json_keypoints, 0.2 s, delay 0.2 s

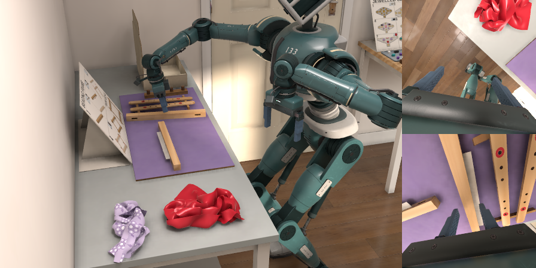R 492 -323 63, -20 5 -98, -26 -97 0, 46. L 298 337 247, -1 0 -100, 34 -94 0, 110. Base. Camera 958 1475 971, -29 -82 -49, -94 34 -2
{"right": {"points": [515.8, -329.1, 180.2, 500.4, -290.8, 62.7, 483.2, -355.0, 62.8]}, "left": {"points": [298.9, 336.7, 366.6, 320.5, 275.8, 246.4, 275.6, 397.8, 246.8]}, "base": [0.0, 0.0, 0.000]}

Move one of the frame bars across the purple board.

{"right": {"points": [515.3, -328.8, 155.5, 496.1, -304.4, 38.0, 486.4, -340.6, 38.1]}, "left": {"points": [298.8, 336.8, 366.6, 320.4, 275.8, 246.5, 275.6, 397.9, 246.8]}}
